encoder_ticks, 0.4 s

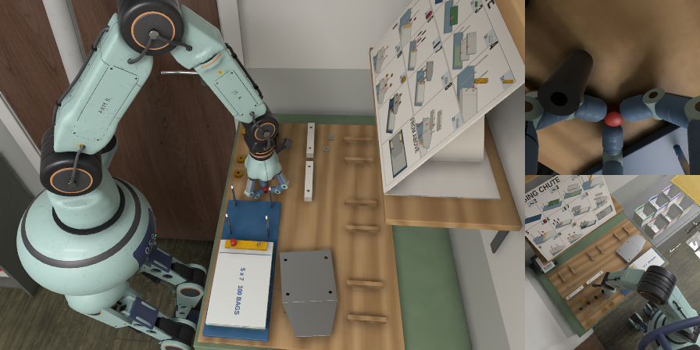R joints -21 26 123 -8 23 98, 356 148 10, 0 0 -100, 34 -94 0, 14, tips 0 -14 133, 14 8 133, -13 8 133. Torso joints 271. Base. Camera 482 -574 932, -12 64 -76, 99 11 -6
1806,2347,3449,1959,2311,3165,14,0,-14,133,14,8,133,-13,8,133,271,0,0,2048

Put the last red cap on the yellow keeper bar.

1806,2347,3450,1959,2311,3165,0,0,-12,131,9,6,130,-9,5,131,271,0,0,2048
